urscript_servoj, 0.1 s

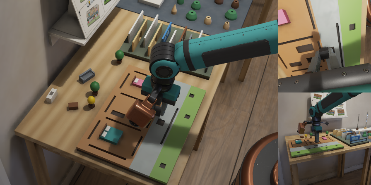R joints 0 3 110 0 66 -72, 665 -2 823, 0 -1 -100, -95 31 -1, 23. Camera 702 811 1830, 2 -66 -75, -99 -9 5
servoj([0.0012, 0.0606, 1.9285, -0.0077, 1.1455, -1.2585])
rq_move(201)

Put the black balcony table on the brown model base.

servoj([-0.0268, 0.0471, 1.9636, -0.0018, 1.1261, -1.2326])
rq_move(255)
